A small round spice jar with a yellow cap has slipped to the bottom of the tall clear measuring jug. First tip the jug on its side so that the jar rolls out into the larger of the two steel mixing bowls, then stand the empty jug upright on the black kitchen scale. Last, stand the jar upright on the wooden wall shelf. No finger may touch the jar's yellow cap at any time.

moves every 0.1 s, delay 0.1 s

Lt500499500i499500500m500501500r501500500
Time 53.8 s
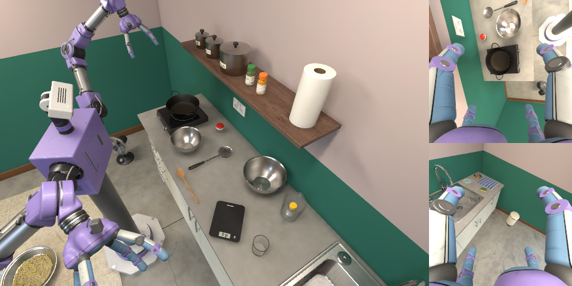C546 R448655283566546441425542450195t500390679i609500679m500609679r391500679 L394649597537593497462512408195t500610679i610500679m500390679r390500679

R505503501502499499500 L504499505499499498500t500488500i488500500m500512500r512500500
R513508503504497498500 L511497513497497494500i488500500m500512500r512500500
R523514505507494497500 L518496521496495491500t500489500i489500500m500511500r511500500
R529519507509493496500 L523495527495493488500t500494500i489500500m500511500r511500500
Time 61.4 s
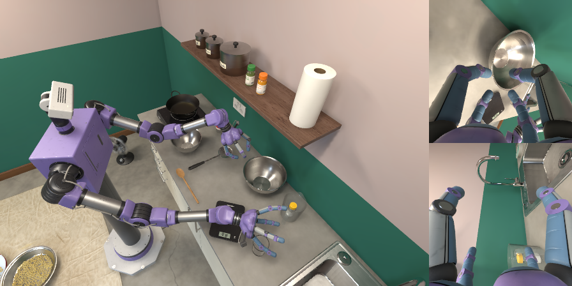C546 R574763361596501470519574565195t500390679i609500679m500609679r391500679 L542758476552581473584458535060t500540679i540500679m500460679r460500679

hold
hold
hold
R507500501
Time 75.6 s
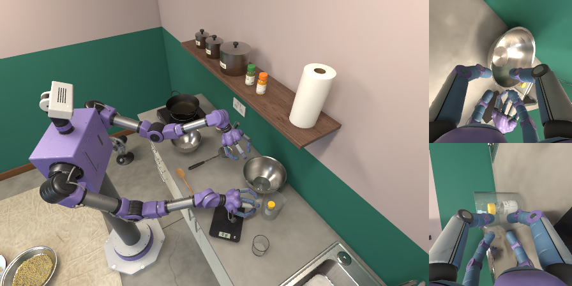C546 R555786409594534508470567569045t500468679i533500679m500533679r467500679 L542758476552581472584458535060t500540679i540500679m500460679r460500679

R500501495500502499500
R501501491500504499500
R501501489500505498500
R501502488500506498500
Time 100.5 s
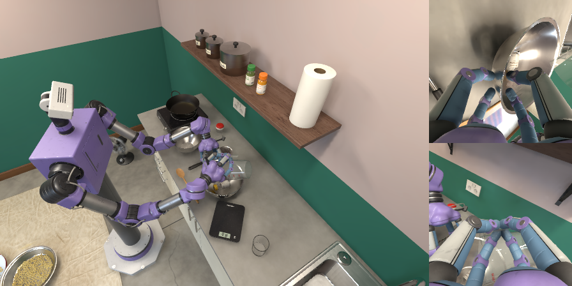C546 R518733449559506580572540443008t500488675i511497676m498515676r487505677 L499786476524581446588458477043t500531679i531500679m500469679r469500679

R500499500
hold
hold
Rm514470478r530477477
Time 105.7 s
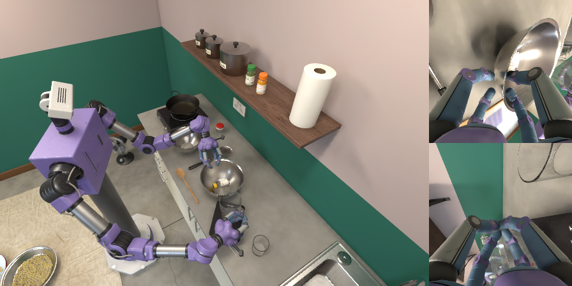C546 R536775382569526567435563543007t500488675i511497676m500515676r488506676 L498786478524581446588458477043t500531679i531500679m500469679r469500679

hold
R499501499501500501500
R498506497503500502500
R495512494505501504500
R494516492506502505500
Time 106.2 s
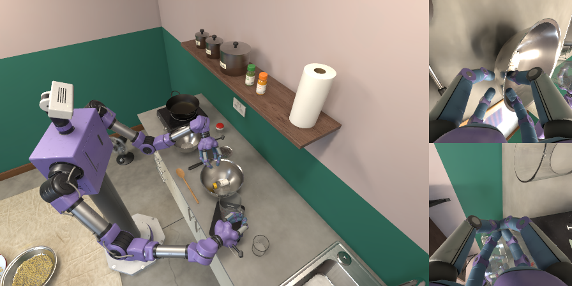C546 R535776381569526567434560544007t500488675i511497676m500515676r488506676 L498786478524581446588458477043t500531679i531500679m500469679r469500679

R495516493505501504500
R497514495504501503500
R498512497
R499510499500500500500
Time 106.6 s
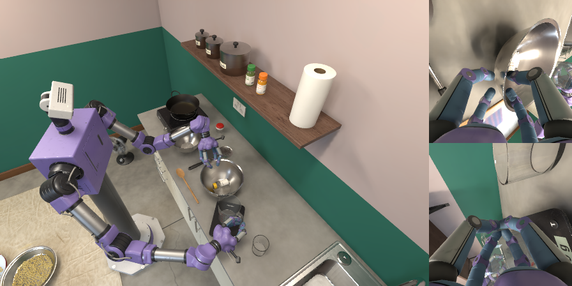C546 R533783378569525568432554550007t500488675i511496676m500515676r488506676 L498786478524581446588458477043t500531679i531500679m500469679r469500679

R500507500499499499500
R500503500497499498500
R499502500495498496500
R500502500494498494500
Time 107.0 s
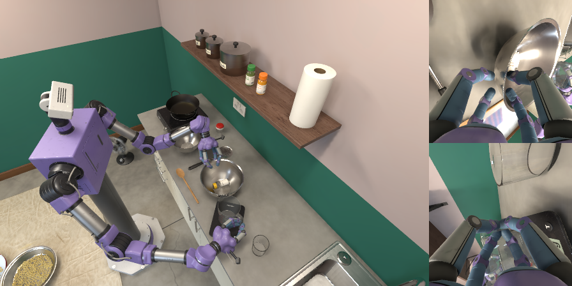C546 R533785378569525568433557547008t500488675i511497676m500515676r488505676 L498786478524581446588458477043t500531679i531500679m500469679r469500679

R500502500493498494500
R500502500493498495500
R500502500494498495500
hold
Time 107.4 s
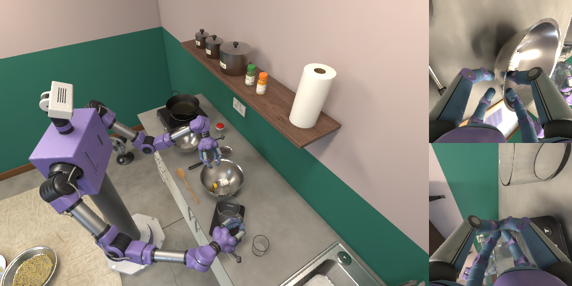C546 R533785378569525568436566540008t500487675i511498676m498515676r487505677 L498786478524581446588458477043t500531679i531500679m500469679r469500679

hold
hold
R500502500498500499500t500515490i484510489m508482489r517493490
Rt500499500i499500500m500499500r501500500
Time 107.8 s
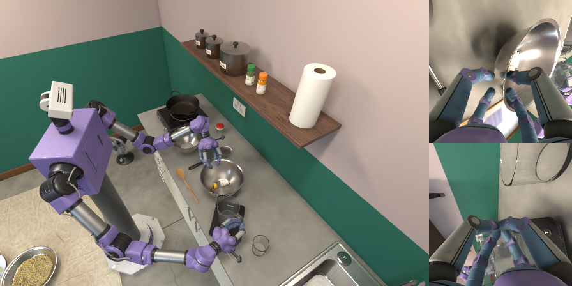C546 R533785378569525568437567539008t500487675i510498676m497515676r487504677 L498786478524581446588458477043t500531679i531500679m500469679r469500679

Rt500498500i502500500m500502500r498500500
Rt500496500i504500500m501504500r497499500
Rt500491500i513502500m502509500r490498499
Rt500487502i516503501m503512501r487496500
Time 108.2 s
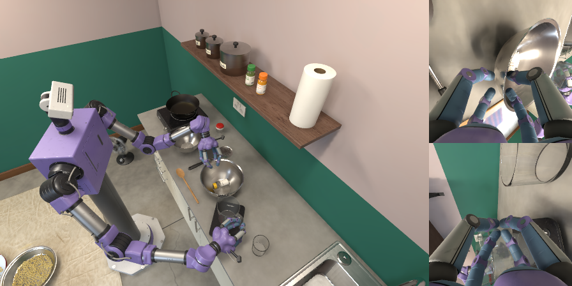C546 R533785378569525568437568538016t500483676i514497677m497518677r483505678 L498786478524581446588458477043t500531679i531500679m500469679r469500679

Ri513502502m503511502r486495501
Rt500496502m502505502r489495502
Rt500500501m501500501r492497502
hold
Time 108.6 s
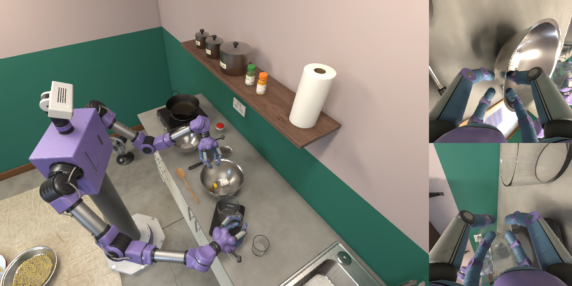C546 R533785378569525568438568538038t500472678i527499678m500529679r469499678 L498786478524581446588458477043t500531679i531500679m500469679r469500679

Rm500499500r498499501
Rr501500501
Rr502500500
R498499497r504501500
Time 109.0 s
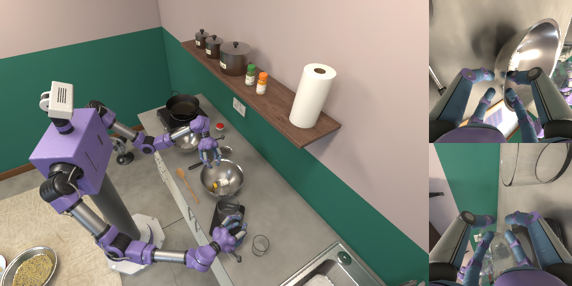C546 R533785378569525568438568538036t500472679i528499678m500528679r467498680 L498786478524581446588458477043t500531679i531500679m500469679r469500679

R493497493r504502499
R488495489r504502499
R487494488
R487493487
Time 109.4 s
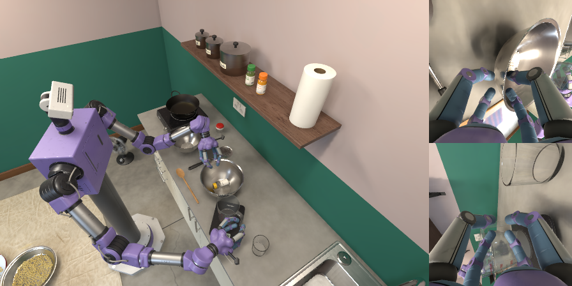C546 R530784375569525568438569538036t500472679i528499678m500528679r471500679 L498786478524581446588458477043t500531679i531500679m500469679r469500679

R486491486r501500500
R483486483
R481480481
R480477481
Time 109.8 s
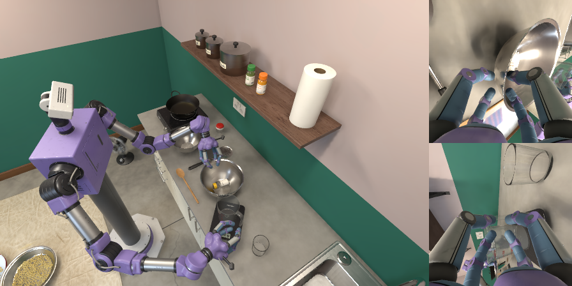C546 R523779368569525568438568538036t500472679i528499678m500528679r472500679 L498786478524581446588458477043t500531679i531500679m500469679r469500679

R481476483
R485479485
R488483488
R492489492
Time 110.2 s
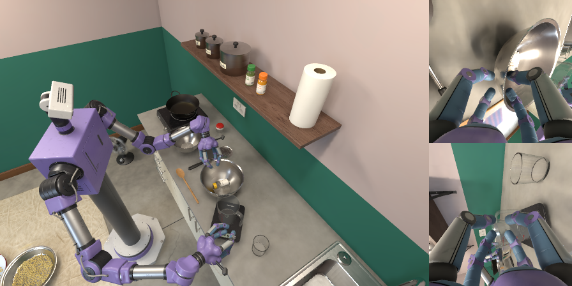C546 R515769361569525568438568538036t500472679i528499678m500528679r472500679 L498786478524581446588458477043t500531679i531500679m500469679r469500679

hold
hold
hold
Rt500488499i493501500m500507499r493500499
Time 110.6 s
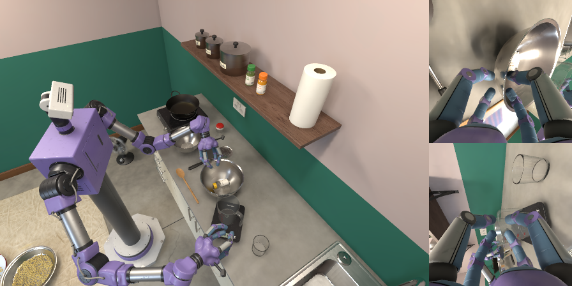C546 R514768360569525568438568538036t500472679i528499678m500528679r472500679 L498786478524581446588458477043t500531679i531500679m500469679r469500679

Ri485501492
Rt500487500i485500493m500507499r493500499
Rt500489501i486500492m500508500r492500500
Ri486500491m500510501r491500501
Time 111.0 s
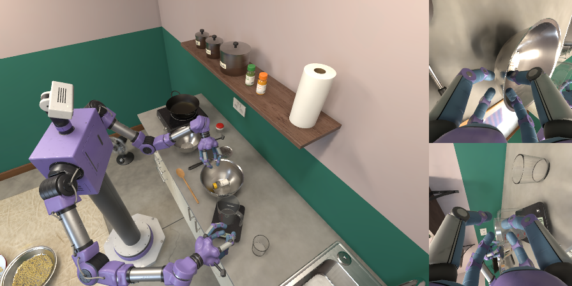C546 R514768360569525568438568538058t500458678i513500672m500535678r465500677 L498786478524581446588458477043t500531679i531500679m500469679r469500679

Ri487500491m500510501r490500501
Ri487500490m500509501r490500501
Ri488500489r490500500
Ri488500489r489500500
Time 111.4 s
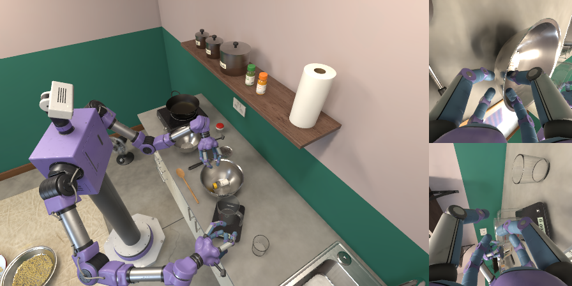C546 R514768360569525568438568538073t500453679i499500662m500545679r454500679 L498786478524581446588458477043t500531679i531500679m500469679r469500679

Ri489500489
Ri490500488
Ri490500488
R500499500i491500488
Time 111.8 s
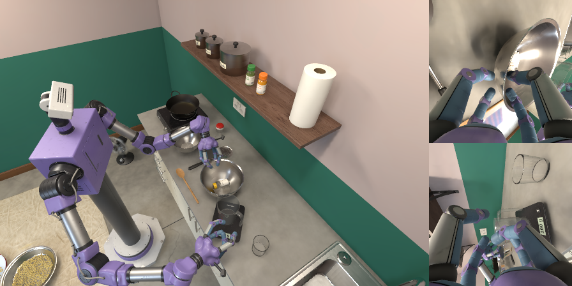C546 R514768360569525568438568538074t500453679i486500648m500547679r445500679 L498786478524581446588458477043t500531679i531500679m500469679r469500679

R500498500504501497500i492500487
R499496500508503494500i492500487
R498495500511505492500i493500487
R497492501514506489500i495500489
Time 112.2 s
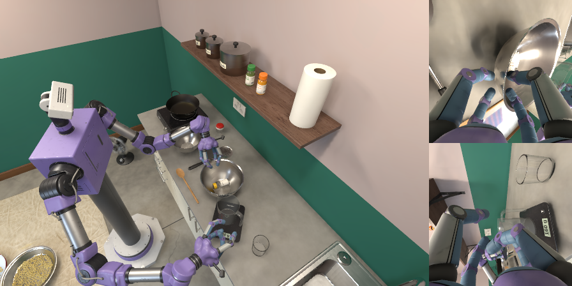C546 R514766360572516568443569545075t500453679i476500633m500547679r445500679 L498786478524581446588458477043t500531679i531500679m500469679r469500679

R496490502517508487500i498500492
R496488503519510487500i500500494
R496487505519513488500i500500495
R497486508519515490500i500500495
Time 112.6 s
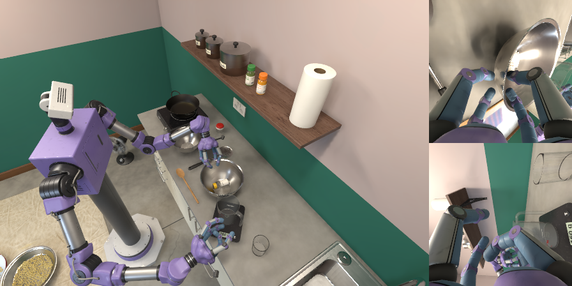C546 R513759361582484556464562570075t500453679i473500622m500547679r445500679 L498786478524581446588458477043t500531679i531500679m500469679r469500679

R499484512517517493500i500500495
R502483516515519496500i501500495
R504484519512519499500i501500495 L499494502
R505486520510519501500i501500496 L498488504
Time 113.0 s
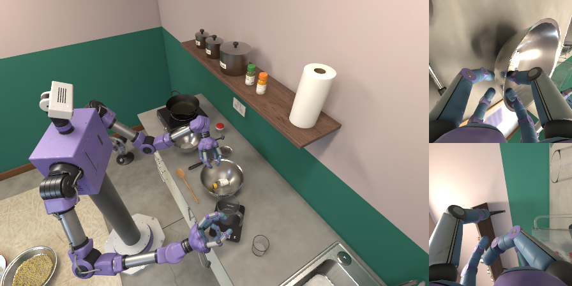C546 R514752366591469528489546588075t500453679i474500616m500547679r445500679 L498785478524581446588458477043t500531679i531499680m500469679r469500679

R505489520508518503500 L498484505
R505492521508518504500 L497484505
R506495523508518507500 L496484507
R507497525508517510500 L495484510
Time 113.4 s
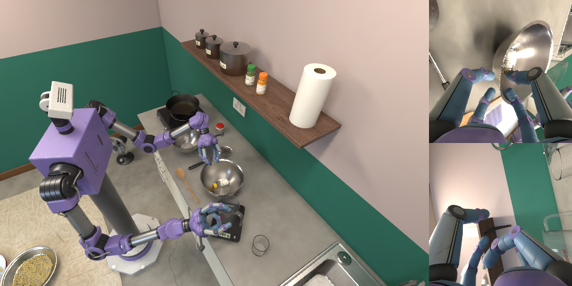C546 R516749372596472502508536593075t500453679i474500613m500547679r445500679 L497779480524581447588458477043t500531679i531500680m500469679r469500679

R508499529507513516500 L493487514
R509501532507508521500 L491490517
R509502534506503525500 L491494518
R509504535505499526500 L492495515
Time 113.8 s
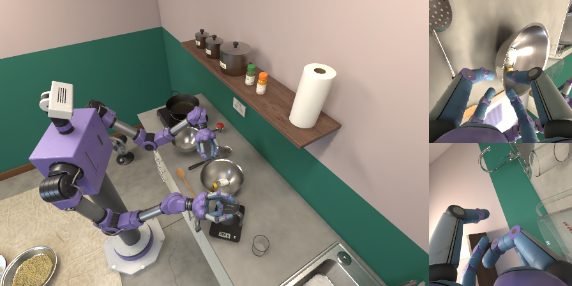C546 R519750384599498485515530594075t500453679i474500613m500547679r445500679 L494774487525581447588458477043t500531679i531500680m500469679r469500679

R508505535504495526500 L495497509
R507506535504494527500
R506506535503493527500
R505506537503493526500
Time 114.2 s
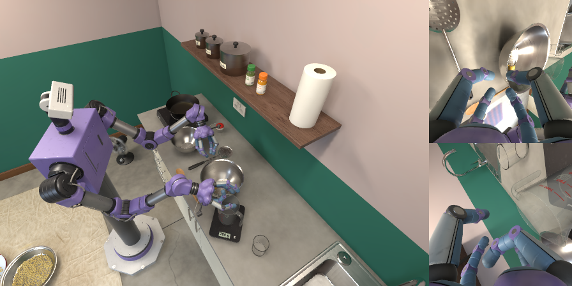C546 R523753400593535492498527596075t500453679i474500613m500547679r445500679 L492773490524581446588458477043t500531679i531500680m500469679r469500679

R503507538503493526500
R501508539502493527500
R499509541501493527500
R497511542501493527500
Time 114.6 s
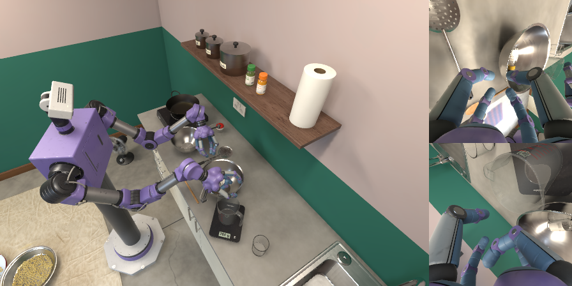C546 R523757417574567503479519596075t500453679i474500613m500547679r445500679 L492773490524581447588458477043t500531679i531500680m500469679r469500679

R495514542501493527500
R493518541501494526500
R490520540501494525500
R487521537501495525500
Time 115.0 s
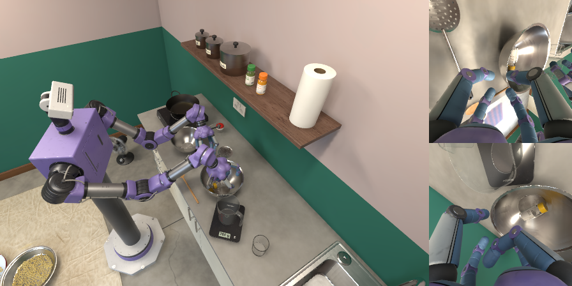C546 R518766438539592510464505593075t500453679i474500613m500547679r445500679 L492773490524581447588458477043t500531679i531500680m500469679r469500679

R487520532501496522500
R488518527501496518500
R489514521501497514500
R491509515501498511500
